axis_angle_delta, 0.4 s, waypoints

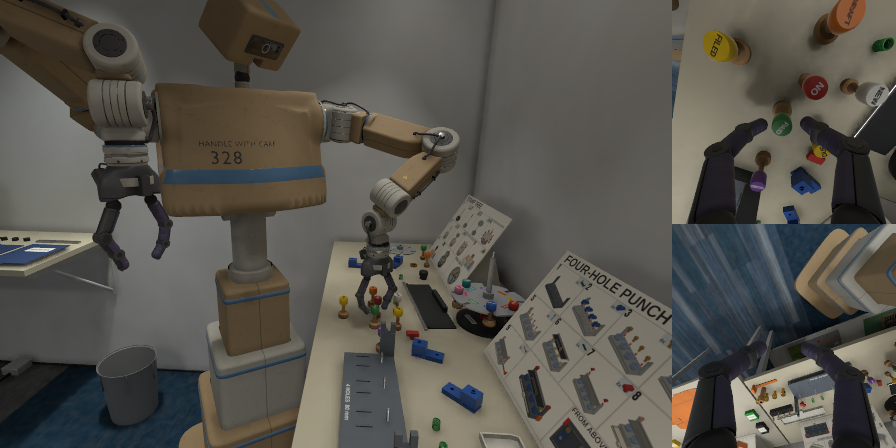R 345 -250 1089, 1 0 -100, -57 82 0, 40, tips 0 -29 146, 0 28 147. L 258 272 839, 0 1 -100, 0 100 1, 38, tips 0 27 146, 0 -27 147. Base. Camera 973 -206 1291, -87 43 -26, 44 90 1

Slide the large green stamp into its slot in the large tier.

right position: 0.0 0.0 0.0; gripper: 4.0; index: 0.0 0.0 0.0
left position: 0.0 0.0 -0.1; rotation: -0.43 -0.90 0.00 0.1; gripper: 2.8; thumb: 0.0 -0.5 0.0; index: 0.0 0.5 0.0
